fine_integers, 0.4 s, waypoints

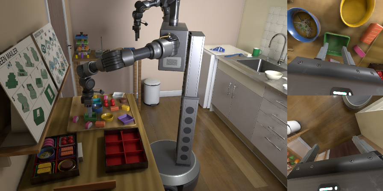R 364 -483 348, 0 0 -100, 0 100 0, 110. L 538 411 46, 0 0 -100, -28 96 0, 44. Base. Camera 79 1567 753, 9 -90 -43, -99 -11 2
36418,-48305,34805,0,31414,9,11000,53829,41076,4584,4431,-31072,4,4403,0,0,0

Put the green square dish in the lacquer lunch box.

36461,-48288,34814,0,31416,4,11000,53821,41076,2670,4424,-31086,8,4403,1,0,1
